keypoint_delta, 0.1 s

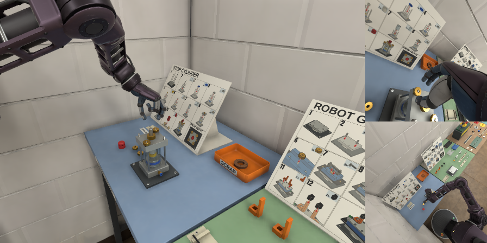R -105 293 648, 1 100 -8, 99 0 14, 33, tips 12 17 104, 20 62 106, 5 62 105, -8 33 55, -18 33 50. Base. Camera 1328, 0 44 90, 100 1 0

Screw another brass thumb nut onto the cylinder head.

R484496510498501494502501516t500499500i500500500m500500500r500500500l500500500 B500500500
